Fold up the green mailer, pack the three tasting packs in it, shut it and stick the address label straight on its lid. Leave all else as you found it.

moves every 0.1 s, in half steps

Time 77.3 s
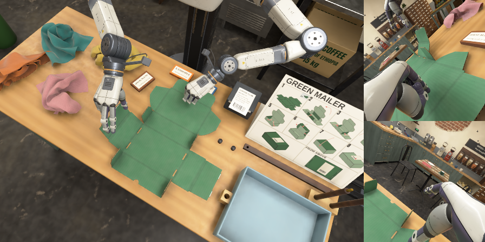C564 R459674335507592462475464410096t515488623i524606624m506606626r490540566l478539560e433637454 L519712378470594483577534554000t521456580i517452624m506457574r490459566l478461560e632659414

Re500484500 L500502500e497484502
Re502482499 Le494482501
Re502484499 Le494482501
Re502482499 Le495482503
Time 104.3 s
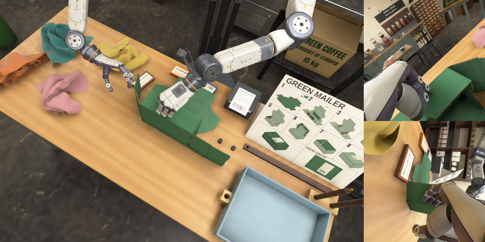C564 R450700382524565428595499531058t515511624i521583625m504583625r488584621l473586609e428617469 L494682348469594487572532561000t521458581i521459622m506457574r490459566l478461560e602636401

R498504497 Li497503498
Li496502499
Li499503499
Li499501499
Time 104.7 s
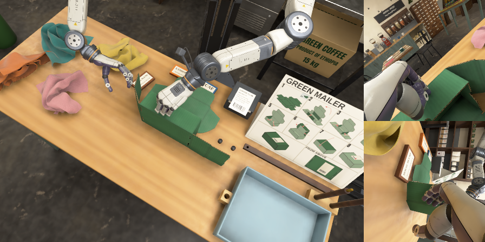C564 R450700382524565428595499531058t515511624i521583625m504583625r488584621l473586609e428617469 L493682350469594488572532561000t521456580i518458623m506457574r490459566l478461560e601636401

Li498501499
R507504500500498500500 Li498500499
R526506508497496502500 Li497498500
R543506514495496503500
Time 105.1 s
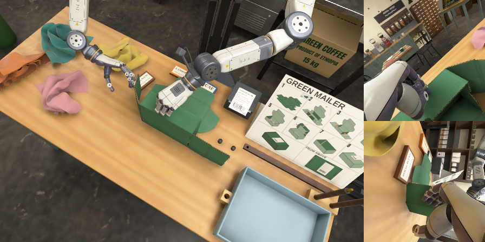C564 R453700383525564428595500532058t515511624i521583625m504583625r488584621l473586609e427617470 L493682350468594488572532561000t521456580i518457622m506457574r490459566l478461560e601636401

R556506511496498500500 Li497498501
R560506506 Li496498501
R564506501l500500501 Li497499500
R564506494 Li498501499
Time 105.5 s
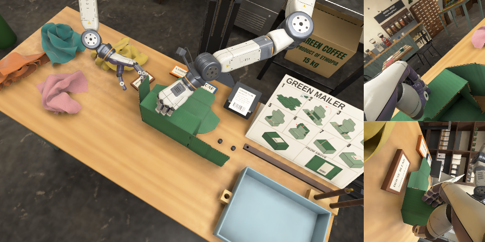C564 R465700386525563426594501533058t515511624i521583625m504583625r488582621l474583609e427616472 L493682349469594487572532561000t521456580i518456623m506457574r490459566l478461560e602636401

R568508480499498498500
R567508469r499504501e506504464
R564508459498500501500l497504499
R558508453498502501500r499504501
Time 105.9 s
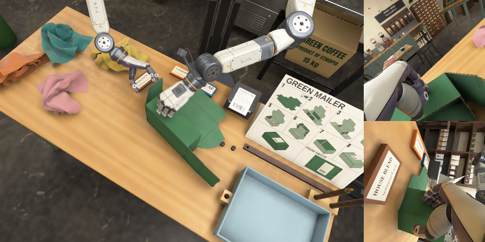C564 R476701383527561426594500534058t515511624i521583625m504583625r488582621l475582610e428617467 L494682349469594487572532561000t521456580i518455623m506457574r490459566l478461560e602635401

R551510446497502499500r498504501l496505499
R541510440495502499500t500499500i500501500m500501500r498506501l496506499 Li498504498
R527512440493506500500l498504499 L498528504i501512495
R512514446493512500500t500496500i500503500m500504500r498506501l501502500 Li502515494
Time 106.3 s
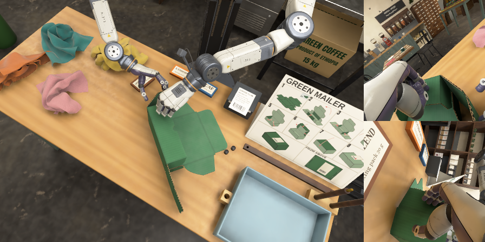C564 R486701375528558423594500535058t515510624i521584625m504583625r488586621l471589609e430621459 L494683349469594487572533561000t521456580i516446626m506457574r490459566l478461560e602636401

R498512459495518499500t500497500r498503501 Li503518493
R492510467497524499500t500496500i500504500m500504500r498501501 Li504518493
R490508471497528499500r498496501l501500500
R491508470496532500500t500501500i500499500m500499500r497492502l500498500
